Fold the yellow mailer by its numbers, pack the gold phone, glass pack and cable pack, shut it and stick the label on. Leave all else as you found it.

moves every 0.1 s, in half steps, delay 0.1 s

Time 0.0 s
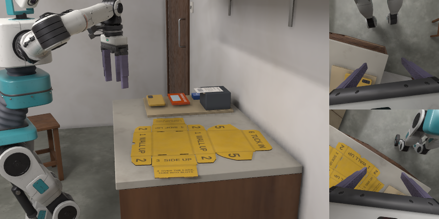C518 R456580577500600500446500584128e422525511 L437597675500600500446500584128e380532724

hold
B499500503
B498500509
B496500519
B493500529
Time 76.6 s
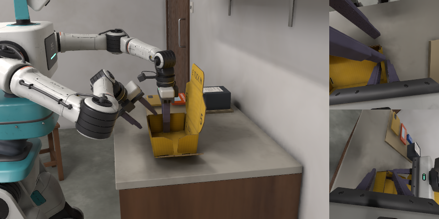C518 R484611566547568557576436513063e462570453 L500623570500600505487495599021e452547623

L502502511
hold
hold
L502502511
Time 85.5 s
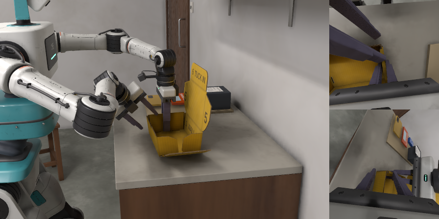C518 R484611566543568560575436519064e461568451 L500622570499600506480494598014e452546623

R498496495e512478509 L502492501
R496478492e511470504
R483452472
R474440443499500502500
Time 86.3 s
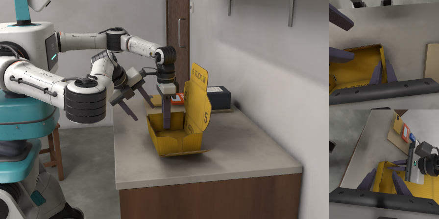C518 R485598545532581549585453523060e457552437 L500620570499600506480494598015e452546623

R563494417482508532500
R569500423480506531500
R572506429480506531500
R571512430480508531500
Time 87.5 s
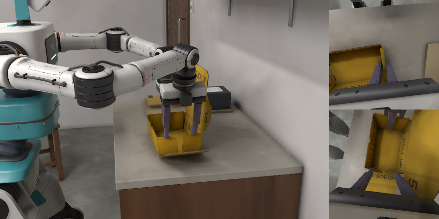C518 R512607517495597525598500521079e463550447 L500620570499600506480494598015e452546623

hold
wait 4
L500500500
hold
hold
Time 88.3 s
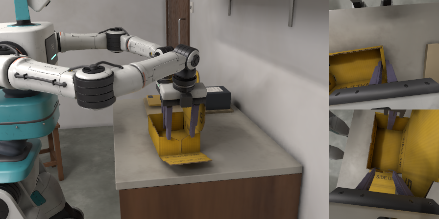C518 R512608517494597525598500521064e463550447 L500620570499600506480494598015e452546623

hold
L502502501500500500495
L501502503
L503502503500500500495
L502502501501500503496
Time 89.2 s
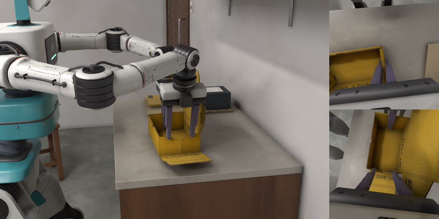C518 R512608517495597525598500521064e463549447 L500620571499600504480495598011e452546624

L502512501
L502516501
L502520501
L502524501
hold
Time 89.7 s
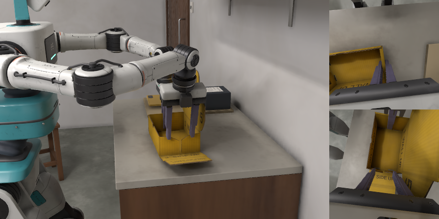C518 R512608517495597525598500521064e463549447 L500620571500600504480496598011e452546624

hold
hold
hold
L500518500499500502490
L501518498494500500500
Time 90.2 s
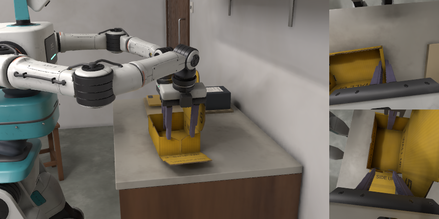C518 R512608517495597525598500521064e463549447 L500621571500600503480497598010e452547625

hold
hold
L500520500
L500524500
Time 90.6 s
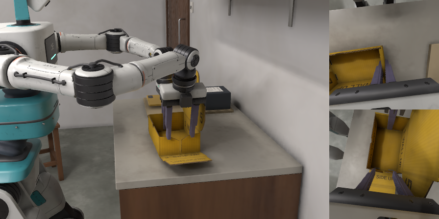C518 R512608517495597525598500521064e463549447 L500621570500600501480499598009e451547626

L500528500
L500532500
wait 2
L500530500501500503500
hold
L500528500
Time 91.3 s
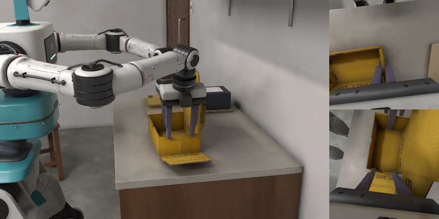C518 R512608517495597525598500521064e463549447 L501621570501600501480500598009e451547626

L500522500
L500514500501500503510
L500512500501500503504
hold
hold
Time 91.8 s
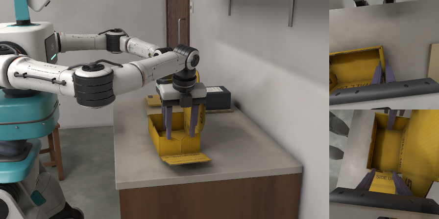C518 R512608517495597525598500521064e463549447 L501621570501600501480499598009e451547626

hold
hold
hold
hold
hold
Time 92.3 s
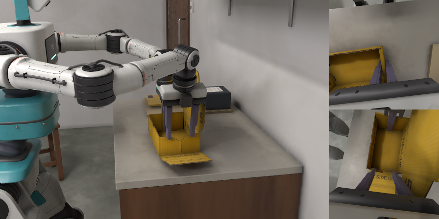C518 R512608517494597525598500521064e463549447 L500623570500600501480499598013e451548626

L502500501498500499487
L503500499496500499500
L503500499
hold
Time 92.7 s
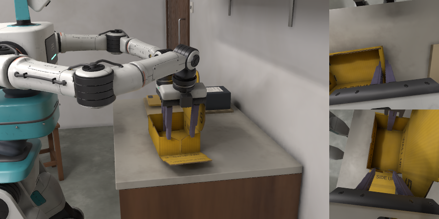C518 R512608517494597525598500521064e463549447 L500623570500600500480500598009e451548626

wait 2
R503502499
R502484501
R495458507
R489440513
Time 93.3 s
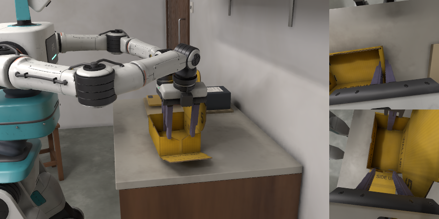C518 R512606517494597524598501521063e464547448 L501623570500600500480500598009e451548627

R493460508
R499488504
hold
hold
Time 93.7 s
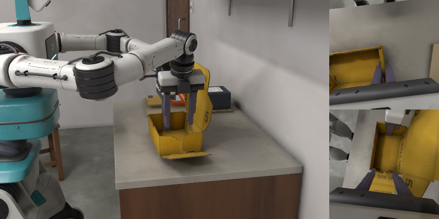C518 R511599519495597524598500521063e464545448 L501623570501600500480500598009e451548627

R469498527507498486497
R439494554517494472500
R427490562521494467500
R429492565520494469500
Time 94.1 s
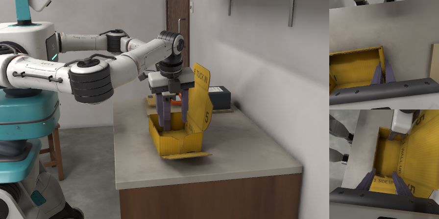C518 R502598526508595531596485523063e459547440 L501623570500600500480500598009e451548627

R431496570520492469500
R436500574523492468500
R443504579523492468500
R450510582520492469500
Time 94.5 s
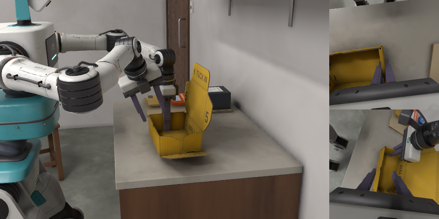C518 R488597542528584546588458523060e457551438 L501623570500600500480500598009e451548627

R466522585516492474500
R484534584513494482500
R507550573508498490500e524542556 L500500500
R524556556
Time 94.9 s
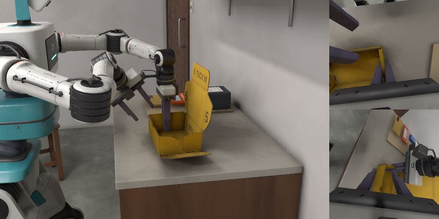C518 R481603560539573556578441521060e463560449 L501623570500600500480500598009e451548627

R520538531
R510514508
R503502499
hold
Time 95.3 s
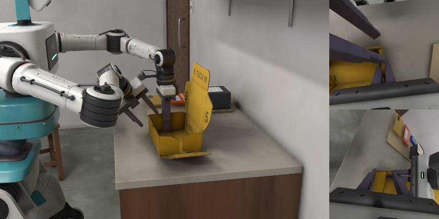C518 R485610566540572557578441520060e464563453 L501623570500600500480500598009e451548627

hold
hold
R501498498
R503498499
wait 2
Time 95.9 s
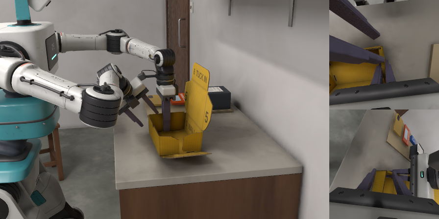C518 R485609566540572557578441520060e464563453 L501623570500600500480500598009e451548627

hold
R499512497 L500504500
R499524497 L500508500
R501530496 L500512500
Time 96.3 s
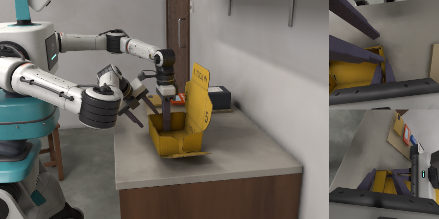C518 R485611566540571557577440520061e463564452 L501623570500600499480501598009e451548627

R502536494 L500516500
R502536494
hold
hold
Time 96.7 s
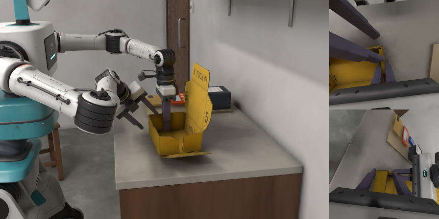C518 R485611566542568559575437519063e462566451 L501623570500600500480500598009e451548626

R504538495 L500518500
R506544496 L500520500
R508548495 L500522500
R508552495 L500524500
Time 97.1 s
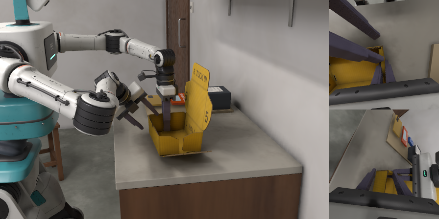C518 R485612566543567561574435518063e461567450 L501623570501600499480501598009e451548627

R508552495
R508552495489502513507
hold
hold
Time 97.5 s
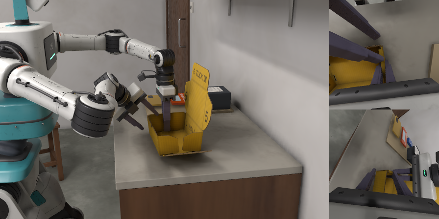C518 R485612566544566561573434518064e461568450 L501623570501600499480501598009e451548627

hold
hold
hold
hold
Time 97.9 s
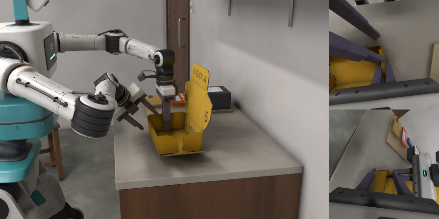C518 R485612566544566561573434518064e461568450 L501623570501600499480501598009e451549627

hold
hold
hold
hold
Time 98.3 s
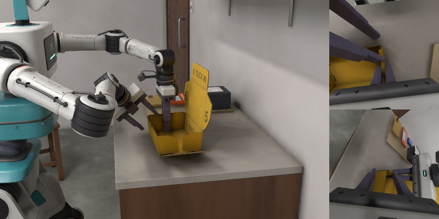C518 R485612566544566561573434518064e461568450 L501623570501600499480501598009e451549627

hold
hold
hold
R508554495
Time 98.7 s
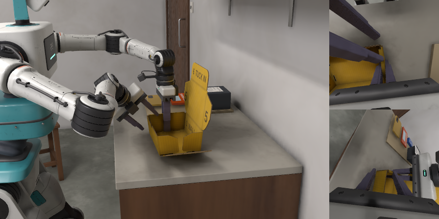C518 R485612566544566561573435518063e461568450 L501623570501600499480501598009e451549627

R510558495
R511564493
R511568493
hold
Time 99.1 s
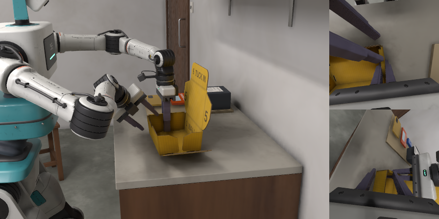C518 R485612566544564563572433517064e460569449 L501623570501600499480501598009e451549627

hold
R512566492
hold
hold
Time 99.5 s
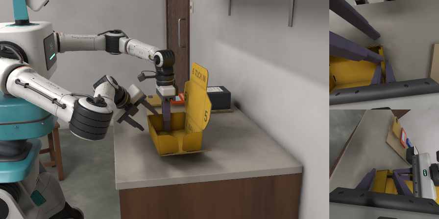C518 R485612566544564563572433518064e460569449 L501623570501600499480501598009e451549627

hold
hold
hold
hold
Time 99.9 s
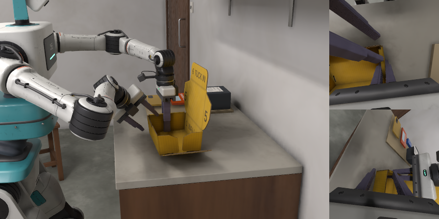C518 R485612566544564563572433518064e460569449 L501624570501600499480501598009e451549627

hold
hold
hold
L501508498499500502513
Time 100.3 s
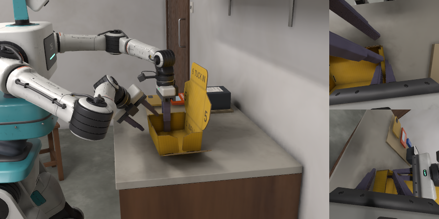C518 R485612566544564563572433518064e460569449 L501624570501600499480501598009e451549627

L501500498
L501498498
hold
L504502501
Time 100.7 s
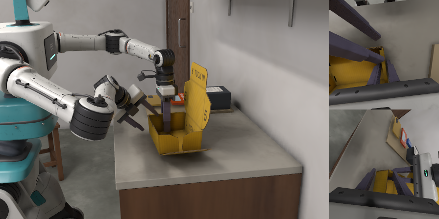C518 R485612566544564563572433518065e460569449 L500623570501600499480501598022e451548627

hold
hold
hold
hold
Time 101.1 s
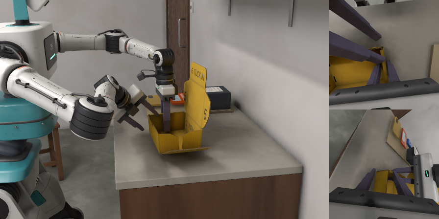C518 R485612566544564563572433518064e460569449 L500623570501600499480501598022e451548627

hold
hold
L507508503
L509510504
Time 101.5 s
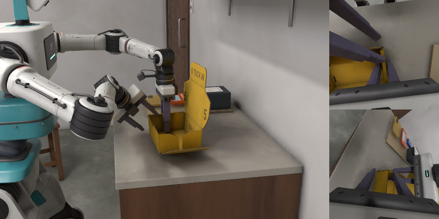C518 R485613566544564563572433518065e460569449 L500623570501600499480501598022e451548627

hold
hold
hold
R508538490
R505514493482504519500
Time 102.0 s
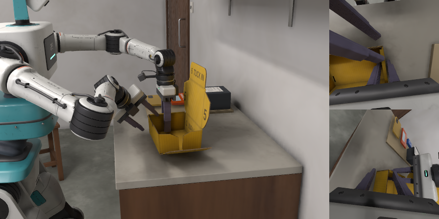C518 R485612566544566561573434518064e460568449 L501623570501600499480501598022e451549627

R502492501
R501470498e515466510
R488450481e502464484
R475448459500500500500e488462457
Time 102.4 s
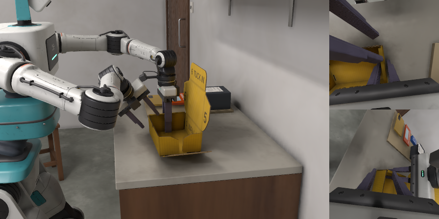C518 R485608565539572557578441522060e463561450 L502624571500600499480501598022e451549627

R481454442498498499500
R495462434493494495500
R511472431488488491500
R526482431483482489500
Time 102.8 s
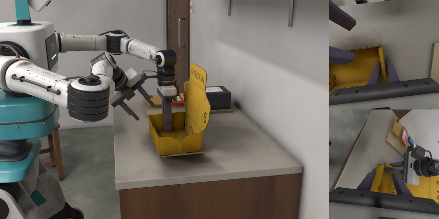C518 R482598552540573556575439526060e457553437 L501624571500600499480501598022e451548627

R532486431481480489500
R533488435483482489500
R519494460489490494500
R507498486
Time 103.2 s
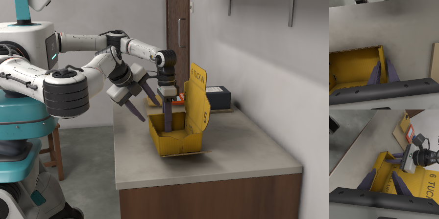C518 R489594538538576552566438543060e450548429 L501624570500600499480501598022e451548627

R503502499498500499500
hold
R504500495497498501500 L501496498
R526494465489484502500 L502466501502500501500
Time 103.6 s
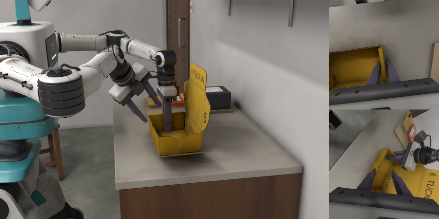C518 R489594537538577551565438544060e450548429 L501624571500600499480501598022e451548627

R548488435478470500500 L504434501
R558484419476464502500 L504420501502502501500
R556484419475462504492 L499426502
R553490415473462503500 L499448504507500503500
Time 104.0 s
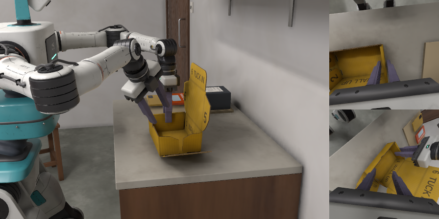C518 R500592523526585546554448566060e447544426 L502610571500600500481500598022e451541626

R548500413474462501500 L499472508516500504500
R542512411474462501500e509490510 L498490512520500503500
R538522410474462501500e509488510 L496504518520500503500
R536526409474462501500 L497516514514500503500
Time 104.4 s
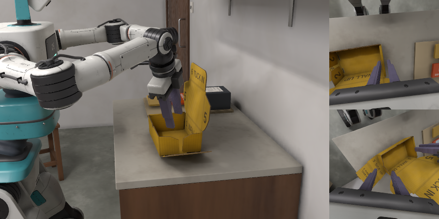C518 R510592504513593535533463587052e449542428 L501604573498599511481489597022e452537620

R534528408474464501500 L500524506
R534528408472464500500 L500522500
R536532411471462502500 L500522500
R530552430471460502500 L500524500
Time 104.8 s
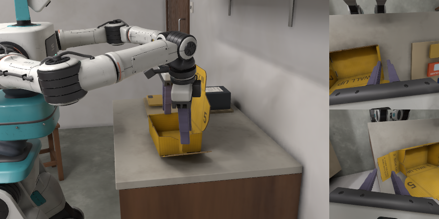C518 R517598483504598519507481598052e453542432 L501606574497599515481484597022e453538619

R523576451471460502500
R514592473478470500500
R507592492487482500500
R503560499494492500500
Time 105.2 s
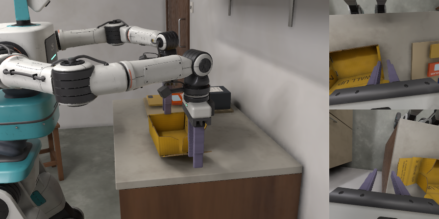C518 R521617474500600501481499598052e456547436 L501606574497599515481485597021e453538619

R501522503
hold
hold
hold
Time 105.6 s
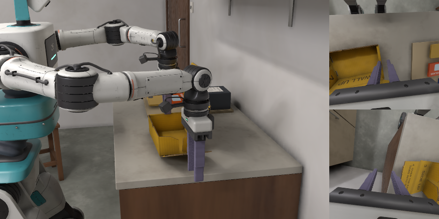C518 R521619474500600500480500598052e456548436 L501606574497599515481485597021e453538619

hold
R504502501
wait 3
R499466521
R493432540
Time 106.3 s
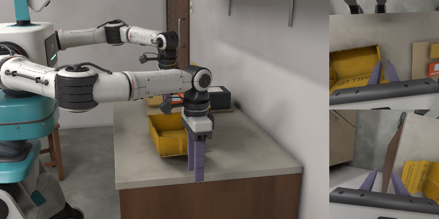C518 R520617476500600501480499598052e457547437 L501606574497599515481485597021e453538619

R492422550498500499500
R491432552e517464523
R491442559492500499500
R489448562485500499500
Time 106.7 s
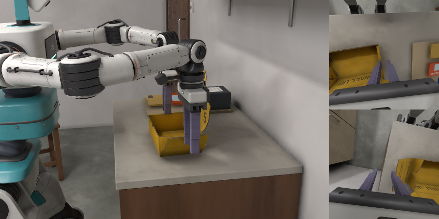C518 R518601487501600497480503598052e460539442 L501606574497599515481485597021e453538619

R489456570484500498500
R490464573482500497500
R488474577482500497500
R488484577484500496500
